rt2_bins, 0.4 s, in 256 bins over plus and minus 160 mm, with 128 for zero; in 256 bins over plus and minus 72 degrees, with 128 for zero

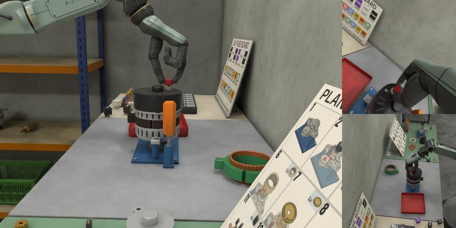R 640 -171 202, 0 0 -100, 91 -40 0, 7, tips 17 37 148, 22 74 149, 8 54 76, -13 52 67. Base. Camera 238 -950 323, 45 86 -25, 89 -46 2

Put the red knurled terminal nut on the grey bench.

0 127 128 131 128 128 128 255 128 123 130 127 133 130 128 128 128 128 128 128 128 128 128
